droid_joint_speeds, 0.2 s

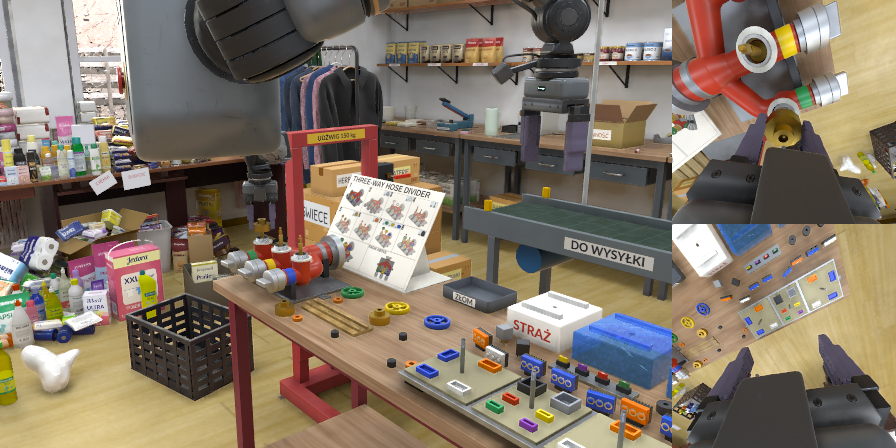R joints 115 15 -113 86 -76 26 160, 529 -78 453, 0 0 -100, 0 -100 0, 94. L joints 32 42 60 32 50 -77 139, 259 808 159, 0 0 -100, -97 25 0, 49. Torso joints 657. Base. Camera -109 -877 606, 32 91 -25, 94 -34 -2

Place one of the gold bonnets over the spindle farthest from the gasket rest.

[0.00, 0.00, 0.00, 0.00, 0.00, 0.00, 0.00, 0.00, 0.05, 0.04, 0.18, -0.31, -0.32, 0.32, 0.23, 0.59, 0.000, 0.000, 0.000, 0.00]
